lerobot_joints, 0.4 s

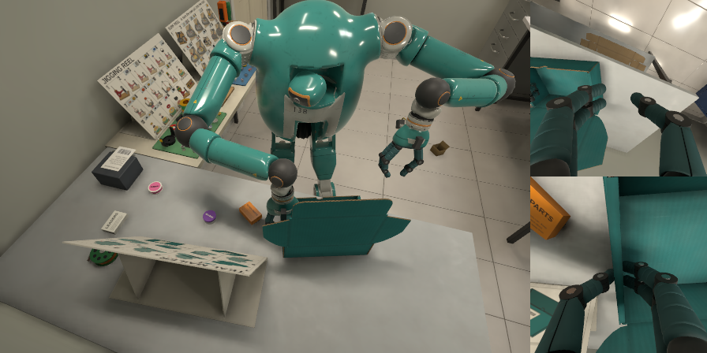R joints 67 41 -59 94 64 -88 -28, 491 -121 833, 11 1 -99, 0 100 1, 4, tips 0 -10 145, 12 11 146, -12 11 146. L joints 51 68 -33 132 76 -93 -23, 381 213 957, 21 -13 -97, 2 99 -13, 34, tips 0 26 145, 12 -25 147, -12 -25 146. Torso joints 479. Base. Camera 902 -152 1580, -64 -2 -77, 1 100 -4
{"right_j1.pos": 66.6, "right_j2.pos": 40.7, "right_j3.pos": -59.1, "right_j4.pos": 93.7, "right_j5.pos": 63.7, "right_j6.pos": -88.4, "right_j7.pos": -28.0, "right_grip.pos": 3, "right_thumb_x.pos": 0.0, "right_thumb_y.pos": -10.1, "right_thumb_z.pos": 144.7, "right_index_x.pos": 11.5, "right_index_y.pos": 10.6, "right_index_z.pos": 146.0, "right_middle_x.pos": -11.5, "right_middle_y.pos": 10.9, "right_middle_z.pos": 145.9, "left_j1.pos": 51.0, "left_j2.pos": 67.5, "left_j3.pos": -32.5, "left_j4.pos": 132.3, "left_j5.pos": 76.4, "left_j6.pos": -93.5, "left_j7.pos": -22.7, "left_grip.pos": 27, "left_thumb_x.pos": 0.0, "left_thumb_y.pos": 25.7, "left_thumb_z.pos": 145.3, "left_index_x.pos": 11.5, "left_index_y.pos": -25.4, "left_index_z.pos": 146.9, "left_middle_x.pos": -11.5, "left_middle_y.pos": -25.2, "left_middle_z.pos": 146.5, "t1.pos": 479.4, "forward.pos": 0.0, "left.pos": 0.0, "turn_left.pos": 0.0}

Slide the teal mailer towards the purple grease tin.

{"right_j1.pos": 66.6, "right_j2.pos": 40.6, "right_j3.pos": -59.1, "right_j4.pos": 93.7, "right_j5.pos": 63.7, "right_j6.pos": -88.5, "right_j7.pos": -28.0, "right_grip.pos": 0, "right_thumb_x.pos": 0.0, "right_thumb_y.pos": 9.0, "right_thumb_z.pos": 134.0, "right_index_x.pos": 11.5, "right_index_y.pos": -5.2, "right_index_z.pos": 139.1, "right_middle_x.pos": -11.5, "right_middle_y.pos": -3.8, "right_middle_z.pos": 139.1, "left_j1.pos": 50.9, "left_j2.pos": 67.6, "left_j3.pos": -32.5, "left_j4.pos": 132.3, "left_j5.pos": 76.5, "left_j6.pos": -93.4, "left_j7.pos": -22.8, "left_grip.pos": 27, "left_thumb_x.pos": 0.0, "left_thumb_y.pos": 25.6, "left_thumb_z.pos": 144.9, "left_index_x.pos": 11.5, "left_index_y.pos": -25.0, "left_index_z.pos": 146.9, "left_middle_x.pos": -11.5, "left_middle_y.pos": -25.7, "left_middle_z.pos": 146.4, "t1.pos": 479.4, "forward.pos": 3.8, "left.pos": -23.4, "turn_left.pos": 1.3}
